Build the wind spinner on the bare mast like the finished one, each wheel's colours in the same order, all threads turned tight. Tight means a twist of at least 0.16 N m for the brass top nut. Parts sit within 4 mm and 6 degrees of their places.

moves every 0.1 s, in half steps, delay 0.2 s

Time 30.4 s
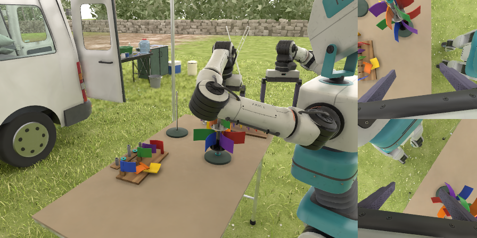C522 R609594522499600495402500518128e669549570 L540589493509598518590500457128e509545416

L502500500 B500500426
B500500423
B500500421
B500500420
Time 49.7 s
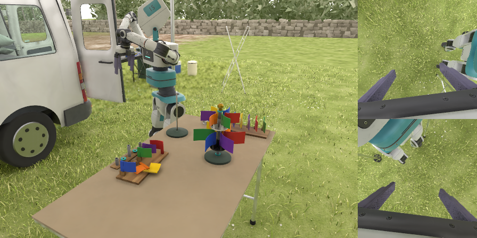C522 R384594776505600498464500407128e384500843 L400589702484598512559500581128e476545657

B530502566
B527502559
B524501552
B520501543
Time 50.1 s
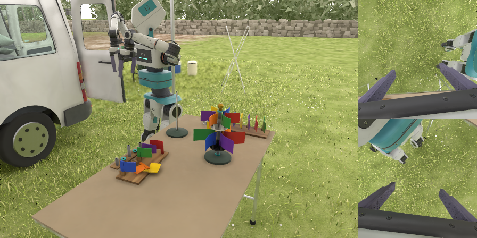C522 R377594750505600499484500401128e364500817 L409589681482598508541500591128e492545654

B515500533
R500500502 B510500522
B505500511
L498498502 B504500507
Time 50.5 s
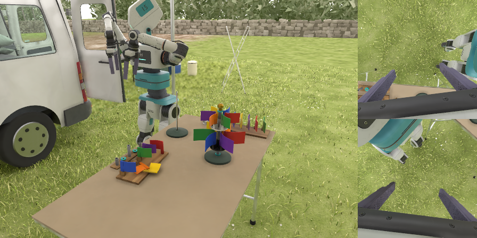C522 R376594734505600500497500400128e356500802 L416589670481598506529500596128e500545654

R500500502 B509500514
B518501527
B528501541
R500502494 L502504494 B536501553
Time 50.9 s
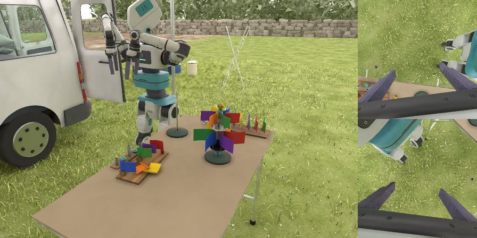C522 R376594731505600500500500400128e354500798 L418589668481598505526500596128e502545653

B542502562
B546503568
B548503571
R502500498 B548503571
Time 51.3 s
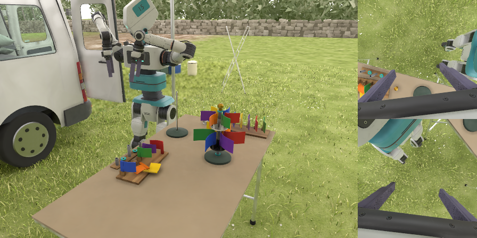C522 R375595704505600501518500402128e340500761 L428589649480598502508500600128e515545650

B546503569
B542503564
B536502555
B530502545
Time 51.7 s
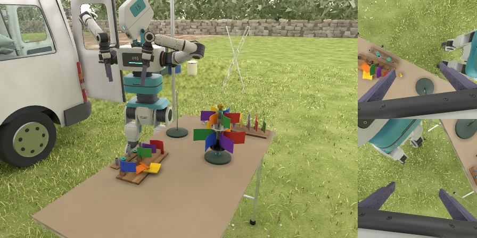C522 R380595675505600502536500407128e335500730 L442589632480598498489500599128e526545649

B522501533
R498498502 L498498502 B513500520
hold
L496498504
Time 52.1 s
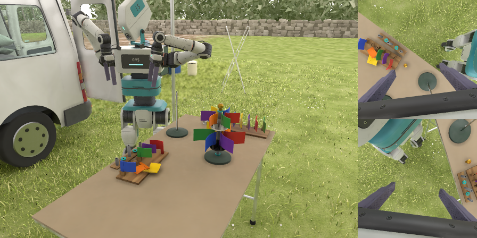C522 R388595653504600503550500413128e335500700 L456589620480598495474500597128e536545651

R498500504
hold
hold
hold
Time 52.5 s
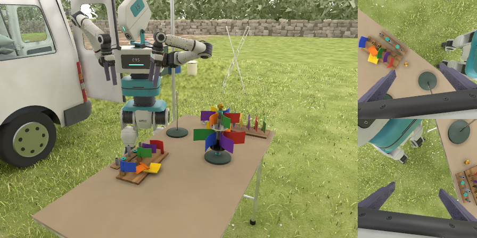C522 R388594654505600503551500414128e335500700 L456589621481598495474500596128e536545651

hold
B501500500
B507500500
B514500500
B514500500
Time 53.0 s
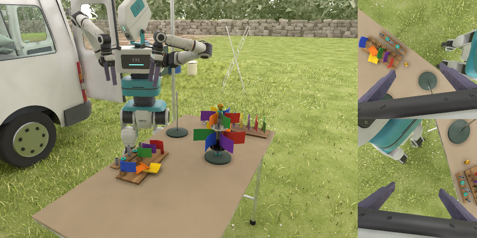C522 R388594653505600502550500414128e335500699 L456589620481598495474500596128e536545650

hold
hold
hold
hold
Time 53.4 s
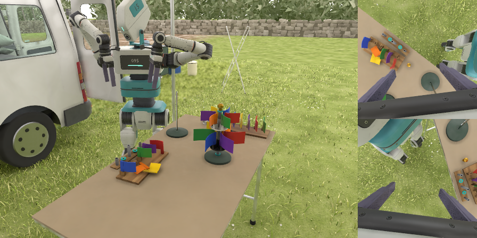C522 R388595649505600503550500414128e334500696 L456589616481598495474500596128e535545646

hold
hold
hold
hold
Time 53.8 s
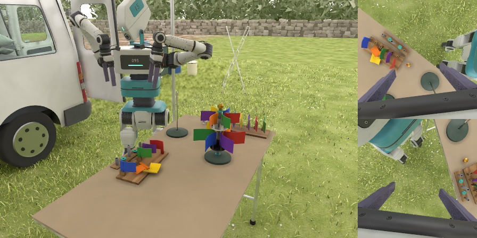C522 R388595649505600503550500414128e334500696 L456589616481598495474500596128e535545646

Re477516484
Re454534465
Re447544458
Re453548457
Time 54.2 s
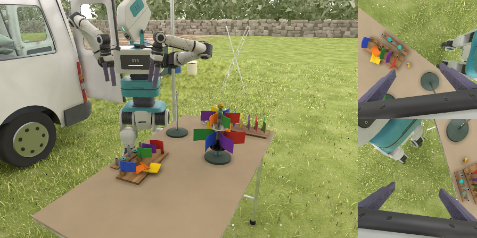C522 R388594649504600503551500414128e329503692 L456589616480598495474500596128e535545646

Re457552457
Re461554457
Re467554456
Re473556458
